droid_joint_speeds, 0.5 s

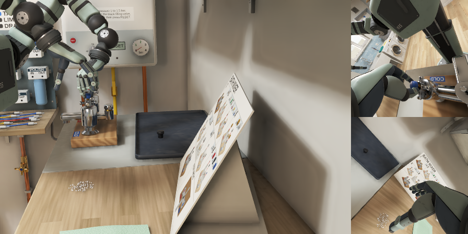R joints 158 51 61 137 73 -9 -8, 402 -210 248, 0 0 -100, 100 0 0, 81, tips 13 -10 103, 18 89 104, 3 90 105, -11 90 102. L joints 144 26 33 115 4 -54 -110, 363 82 167, 1 0 -100, 60 80 0, 6, tips 13 -27 105, 13 -54 105, 6 -38 53, -8 -36 47. Torso joints 766. Base. Camera 663 -1212 433, -1 97 -26, 100 0 -2

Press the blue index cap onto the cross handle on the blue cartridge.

[0.00, 0.00, 0.00, 0.00, 0.00, 0.00, 0.00, 0.00, 0.000, 0.000, 0.000, 0.000, 0.000, 0.000, 0.000, 0.000, 0.000, 0.000, 0.000, 0.000, 0.08, 0.10, -0.05, 0.13, -0.03, 0.15, -0.11, 1.00, 0.000, 0.000, 0.000, 0.000, 0.000, 0.000, 0.000, 0.000, 0.000, 0.000, 0.000, 0.000, 0.000, 0.000, 0.000, 0.000]
